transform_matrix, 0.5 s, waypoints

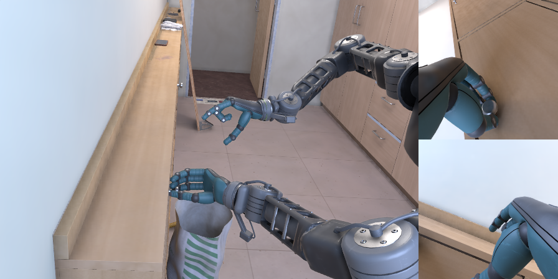R 507 -291 987, 69 30 -65, 69 -1 73, 54, tips 15 -1 124, 15 94 126, 6 43 74, -10 40 66. L 615 -109 895, 99 -1 -11, 1 100 0, 8, tips 14 -32 123, 22 -60 125, 4 -50 123, -12 -52 121. Base. Camera 629 734 1398, -9 -91 -40, -99 6 9
right matrix: -0.209 0.689 0.694 0.507 0.954 -0.013 0.299 -0.291 0.215 0.725 -0.654 0.987; gripper: 0.054; thumb: 0.015 -0.001 0.124; index: 0.015 0.094 0.126; middle: 0.006 0.043 0.074; ring: -0.010 0.040 0.066
left matrix: -0.114 0.009 0.993 0.615 -0.004 1.000 -0.009 -0.109 -0.993 -0.005 -0.114 0.895; gripper: 0.008; thumb: 0.014 -0.032 0.123; index: 0.022 -0.060 0.125; middle: 0.004 -0.050 0.123; ring: -0.012 -0.052 0.121
base: 0.000 0.000 0.000

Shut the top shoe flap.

right matrix: -0.209 0.689 0.694 0.507 0.954 -0.012 0.299 -0.292 0.214 0.725 -0.655 0.987; thumb: 0.015 -0.001 0.125; index: 0.014 0.095 0.125
left matrix: -0.113 0.009 0.994 0.612 -0.012 1.000 -0.010 -0.110 -0.994 -0.013 -0.113 0.896; gripper: 0.047; thumb: 0.015 -0.016 0.124; index: 0.021 -0.077 0.125; middle: 0.004 -0.076 0.125; ring: -0.012 -0.076 0.122
